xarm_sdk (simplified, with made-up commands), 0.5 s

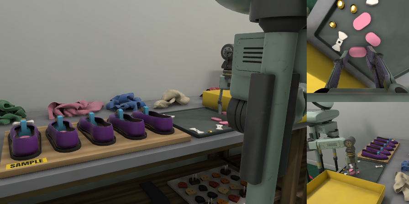R 621 -302 881, 0 0 -100, 68 73 0, 48. Base. Camera -140 474 1131, 86 -46 -21, -47 -88 1
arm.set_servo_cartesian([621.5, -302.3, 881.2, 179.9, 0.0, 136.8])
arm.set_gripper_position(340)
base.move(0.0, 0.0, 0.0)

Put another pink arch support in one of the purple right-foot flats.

arm.set_servo_cartesian([624.1, -208.9, 916.2, 176.0, 0.1, 129.4])
arm.set_gripper_position(314)
base.move(0.0, 0.1, 0.0)
